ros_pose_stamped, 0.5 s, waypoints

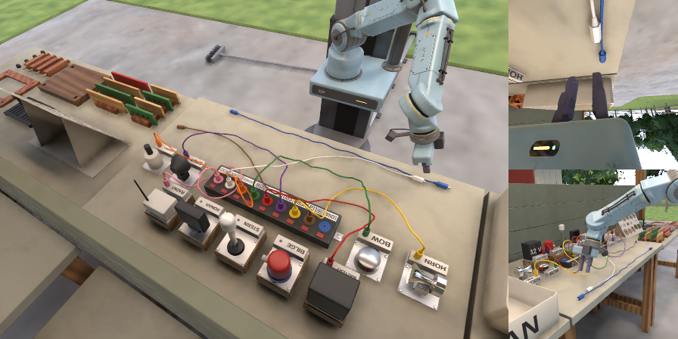R 558 416 96, 3 41 -91, -100 -5 -6, 23. Camera 1246 317 768, -51 -38 -77, -51 86 -9
pose: {position: {x: 0.5576, y: 0.4160, z: 0.0960}, orientation: {x: -0.712, y: 0.670, z: 0.131, w: 0.164}}
gripper: {position: 0.0233}

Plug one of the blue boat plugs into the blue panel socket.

pose: {position: {x: 0.5320, y: 0.4777, z: 0.0559}, orientation: {x: -0.665, y: 0.710, z: 0.155, w: 0.172}}
